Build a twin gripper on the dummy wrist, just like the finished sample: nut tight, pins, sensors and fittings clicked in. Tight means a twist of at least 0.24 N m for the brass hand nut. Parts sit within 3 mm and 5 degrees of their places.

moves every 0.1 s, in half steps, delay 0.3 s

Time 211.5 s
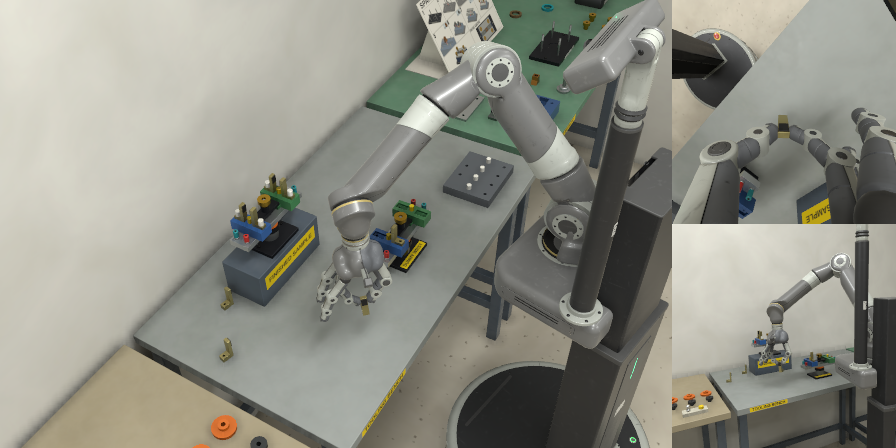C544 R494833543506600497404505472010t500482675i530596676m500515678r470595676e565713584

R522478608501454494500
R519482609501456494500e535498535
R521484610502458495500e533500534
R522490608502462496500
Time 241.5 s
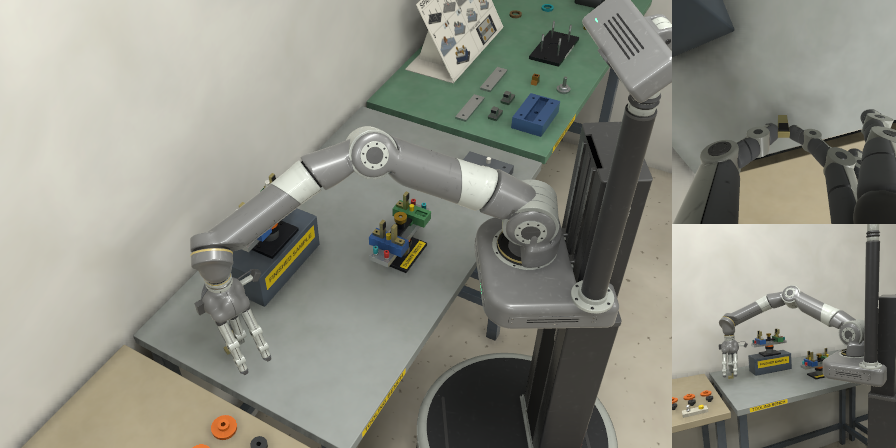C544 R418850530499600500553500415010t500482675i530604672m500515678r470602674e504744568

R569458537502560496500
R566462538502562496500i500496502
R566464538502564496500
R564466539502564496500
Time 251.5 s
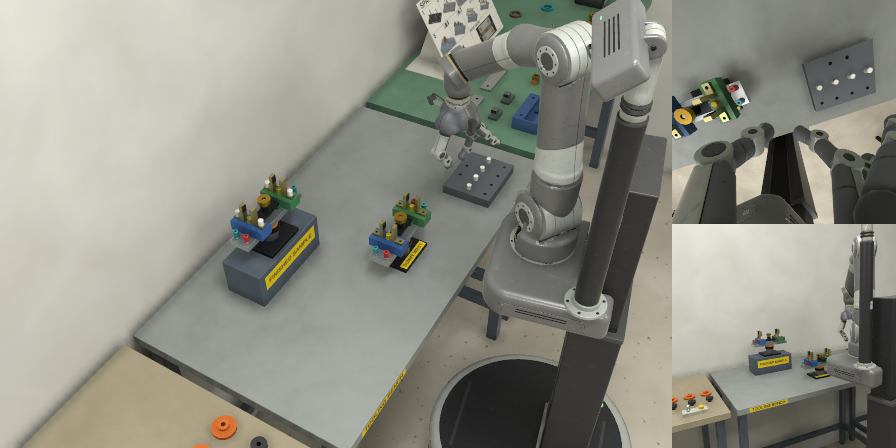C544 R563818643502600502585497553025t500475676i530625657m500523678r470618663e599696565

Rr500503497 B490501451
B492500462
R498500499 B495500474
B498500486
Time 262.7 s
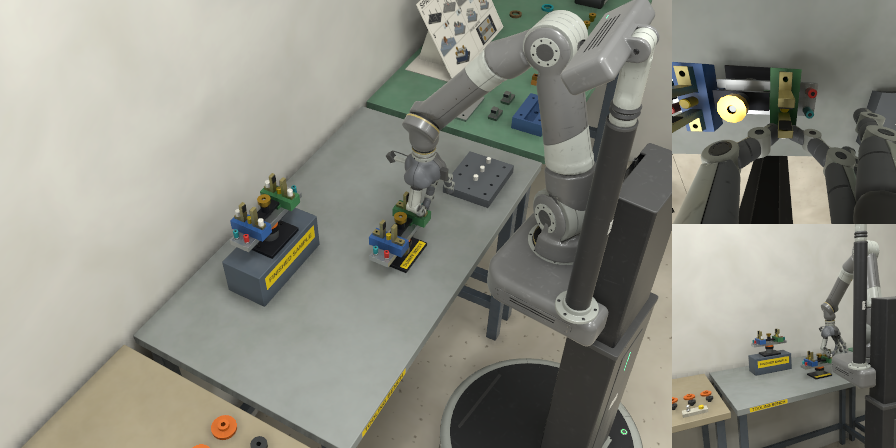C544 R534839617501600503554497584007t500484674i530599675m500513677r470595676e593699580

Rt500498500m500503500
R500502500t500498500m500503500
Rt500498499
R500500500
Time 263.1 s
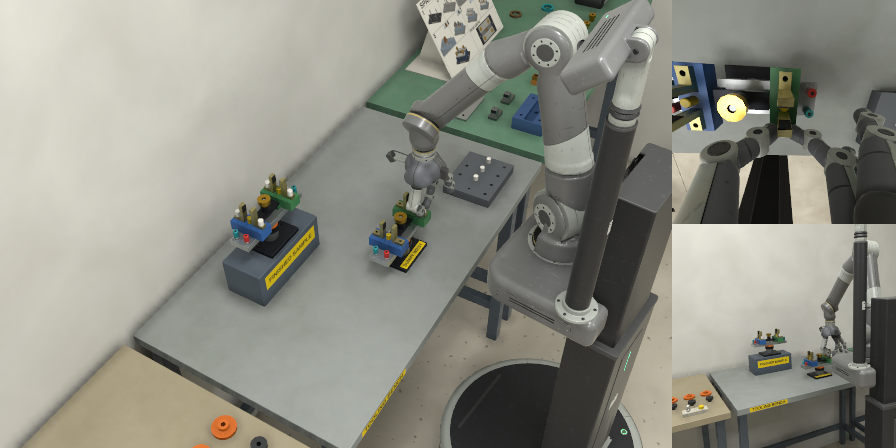C544 R534839618502600502554497584011t500481675i530599675m500515678r470595676e593699580

R500494500
R500480500t500500501i500508495m500502500r500510495
R500462500t500499501i500514491m500503500r500517491
R500444500t500498501i500519487m500503500r500517490
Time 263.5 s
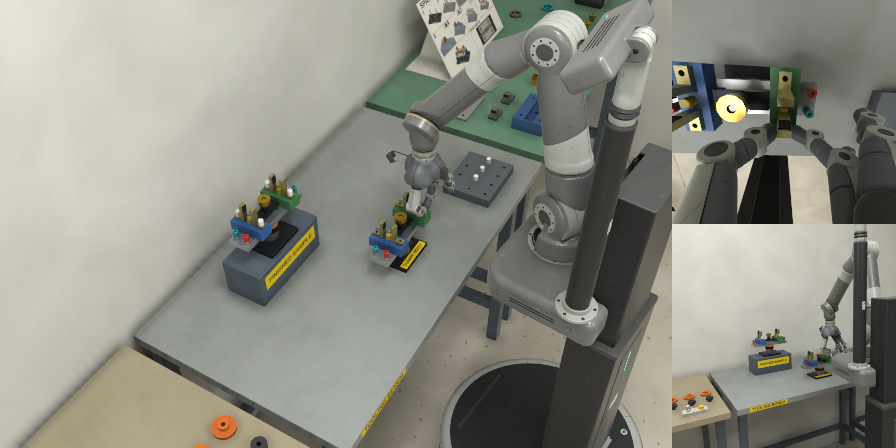C544 R534839617502600502554497584016t500479674i530599675m500518678r470595676e593699580

R507442510498498499500t500498501i500515489m500503500r500516489
R520454524498494499500t500498501i500512491r500513490
R537474549498488499500i500508494
R555494573498478499500t500499500r500506495
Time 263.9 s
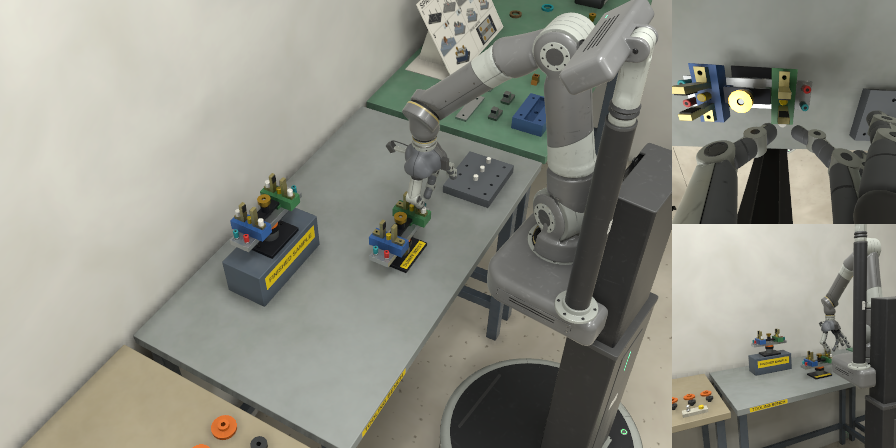C544 R535828618501600502553497585020t500478675i530616664m500521678r470613666e598697572

R565510586497470501500t500499500r500504497
R568522589499466502500
R566532588500464500500i500501499
R563538585501462498500
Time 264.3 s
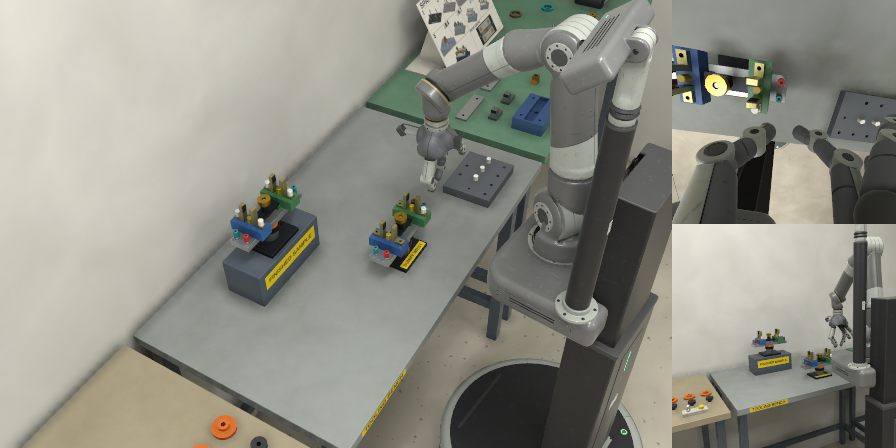C544 R546825632500600501539499592022t500476676i530624658m500522678r470623658e600697574

R564542583501462498500
R564546583500462500500i500502498
R561552580500464500500e514524578
R558556576502466501500
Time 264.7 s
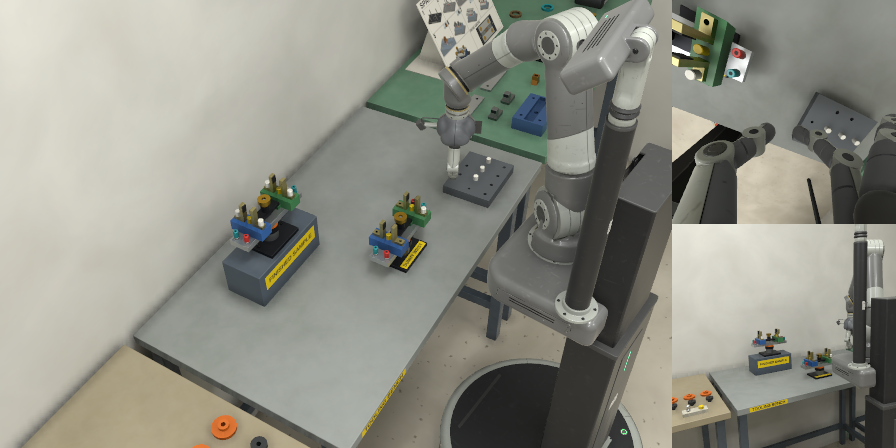C544 R560833651500600500511500599023t500476676i530623659m500522678r470624657e599700587

R550554566502472501500
R538552552503480499500
R526544535503486499500i500503497
R513530519
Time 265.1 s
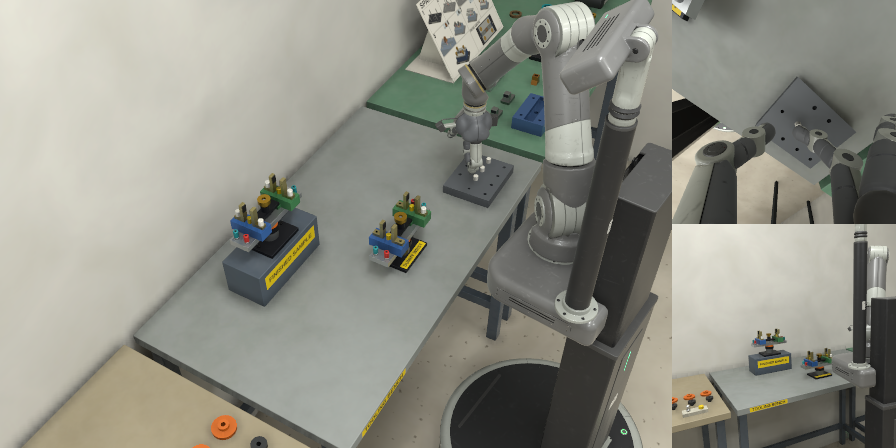C544 R573845668499600499485501599023t500476676i530623659m500522678r470624657e603706604

R506516507500498500500
R501506503
hold
hold
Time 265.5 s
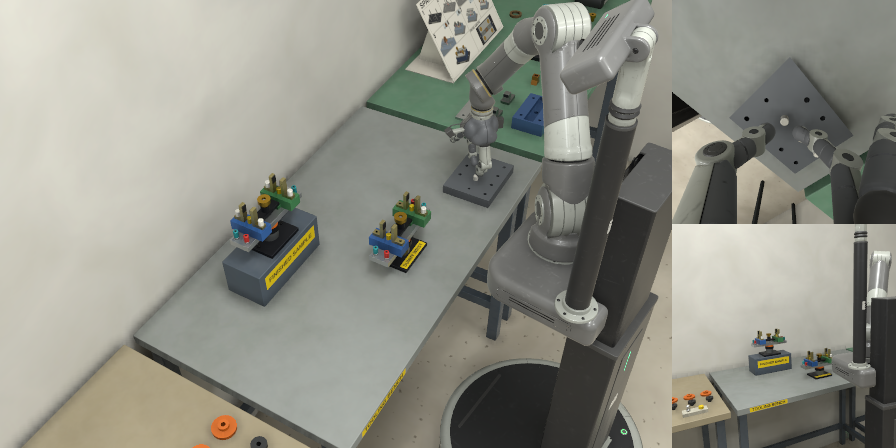C544 R577852673500600499479501598023t500476676i530622659m500522678r470624657e604711612

hold
hold
hold
hold
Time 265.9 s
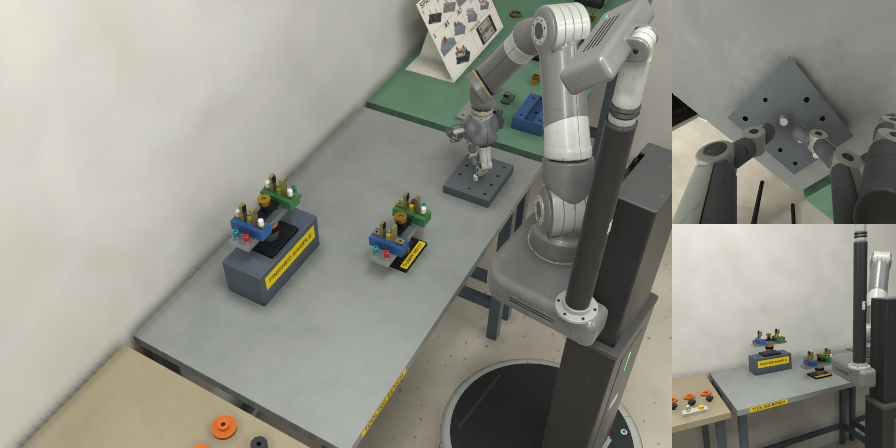C544 R577853673500600499479501598023t500476676i530622659m500522678r470624657e604711612

R500508500
R498516499
R498526499
R500532500503500499500t500504500i500502498m500496500
R501528498t500505500
R501518498m500496500
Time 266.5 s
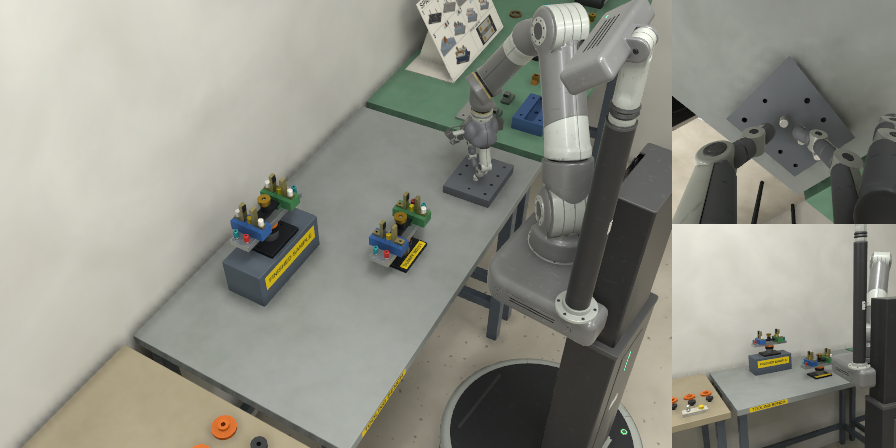C544 R577855673500600499479501598023t500476676i530622659m500522678r470624657e603712614

R500508500t500505500m500496500
R500502500t500505500m500496500
Rm500496500
Rt500503499m500495498
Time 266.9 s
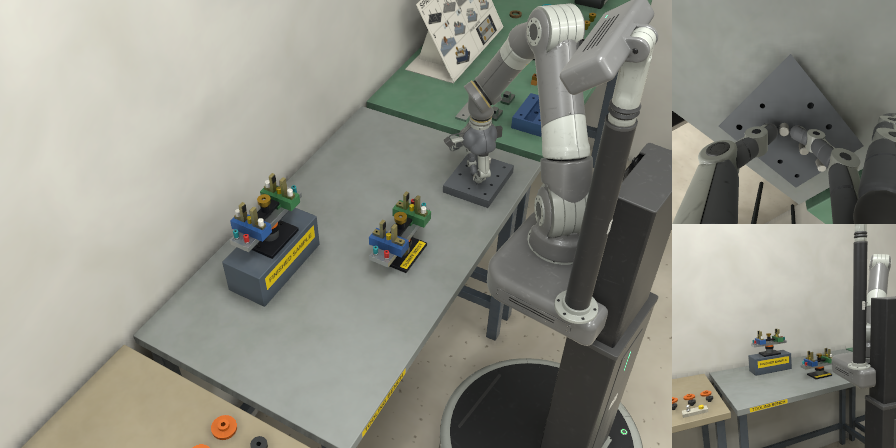C544 R577860673500600500479500598016t500480676i530621660m500518678r470624657e602714617

Rt500511495i500500499m500482492r500495505
Rt500519491i500496503m500470485r500493506
Rt500521490i500493505m500468483r500493506
Rt500521490i500494505m500468483r500492506
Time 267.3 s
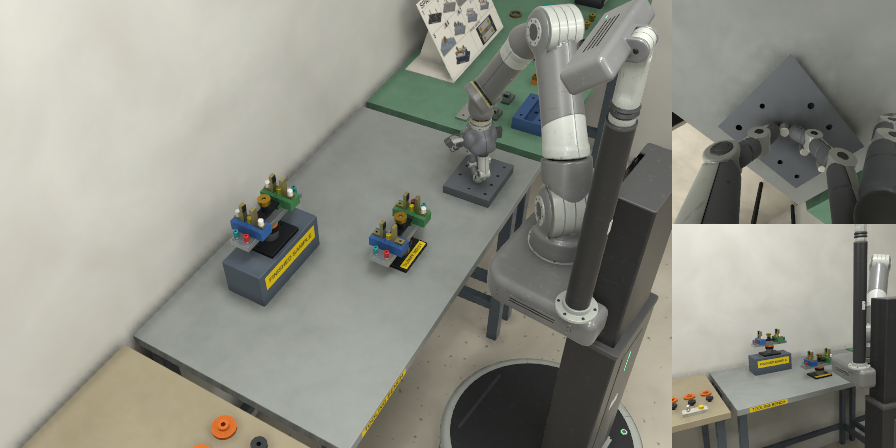C544 R577860673500600500479500598010t500483676i530621661m500516678r470624658e602714617

R500498500i500496503m500467483r500492506
R500484500t500521490m500467482r500492506
R498470499i500498501r500492505
R494456493r500492505
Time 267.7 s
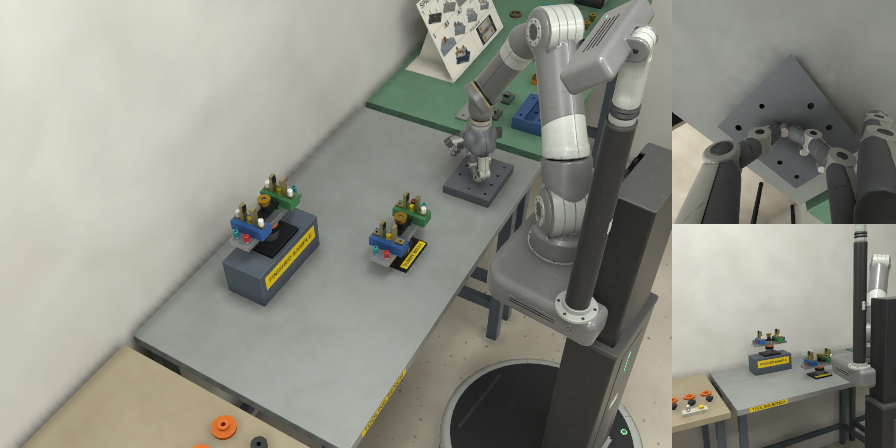C544 R577860673500600500479500598008t500484675i530610669m500515677r470614666e602714617

R484450486500504500500
R463442470500514500500i500496502r500493504
R440438452500522500500
R426436439500528500500i500495503
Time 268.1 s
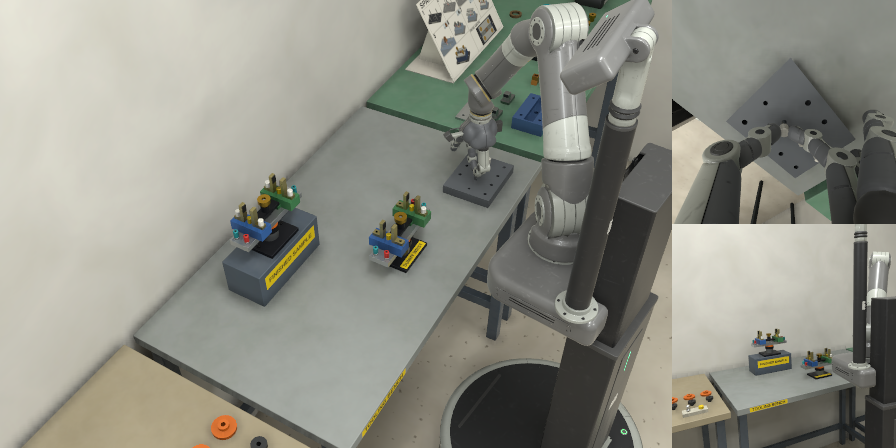C544 R576852672500600501480499598007t500484675i530608670m500515677r470605672e602709610

R420438434500534500500i500495503r500497501
R416444432500536500500
R414448431500538500500r500497501
R415452430502540501500r500496501
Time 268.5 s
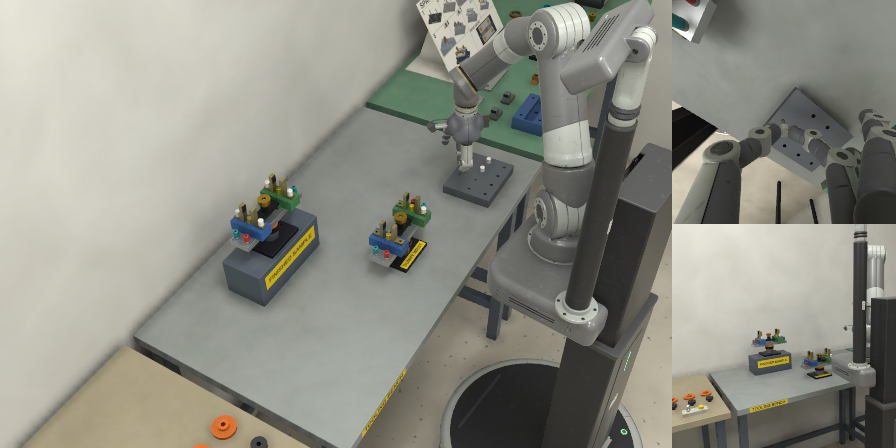C544 R560838659500600502501498600007t500484675i530603673m500515677r470599675e598703595

R413456429502540501500
R412462428501536498500
R409468429501534498500
R414482431500528500500
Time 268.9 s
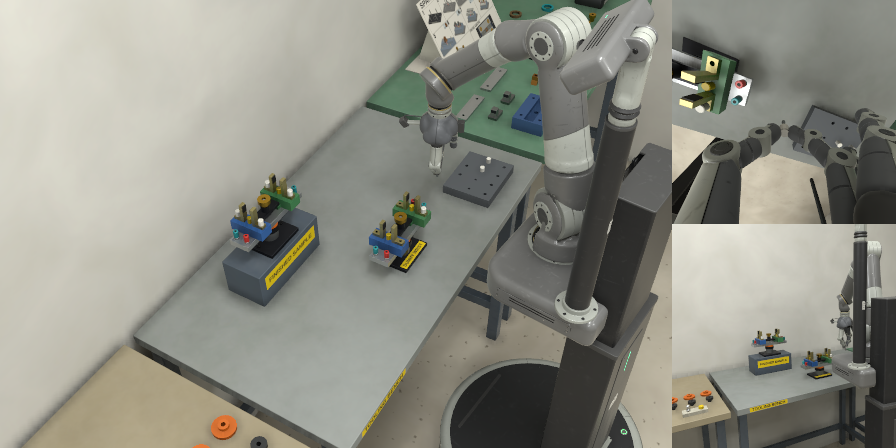C544 R541827644501600504531496595007t500484675i530601674m500515677r470595676e595700583

R428498440500522500500e481506509
R452522461499514502500e480508522
R477540483499506502500
R492540494
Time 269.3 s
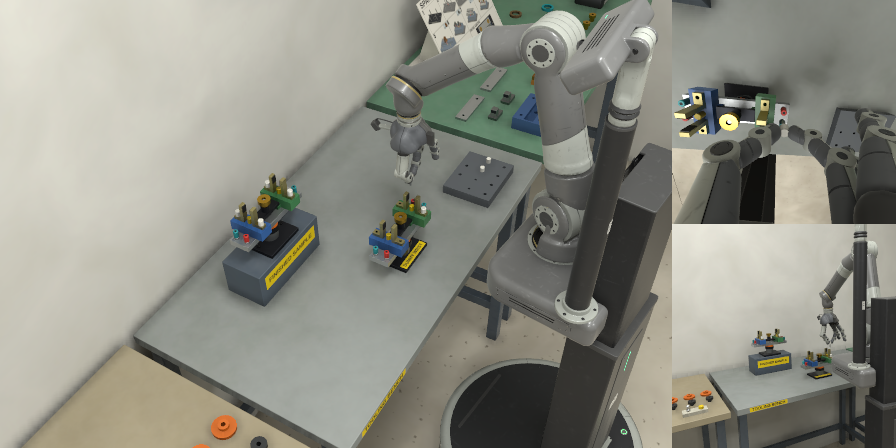C544 R523822629503600504551495586007t500484675i530600674m500515677r470594676e591700581

R499530497
R501516498
hold
hold
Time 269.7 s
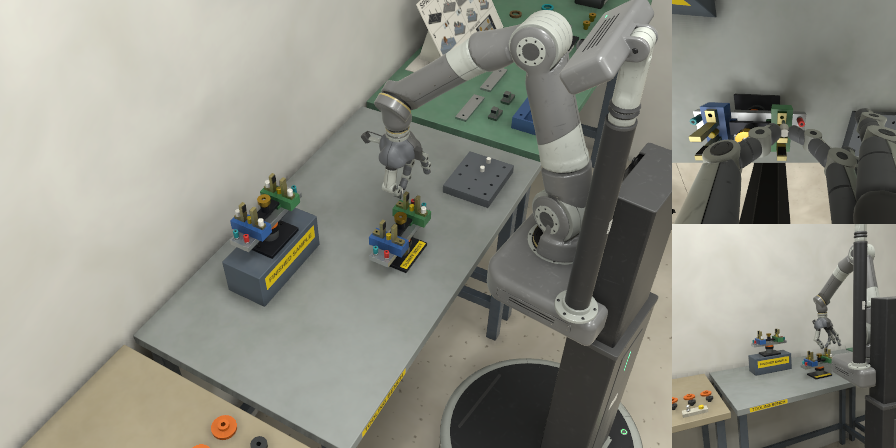C544 R519830626503600504553495584007t500484675i530600674m500515677r470594676e586702586

hold
hold
R501500503
hold
R500500500
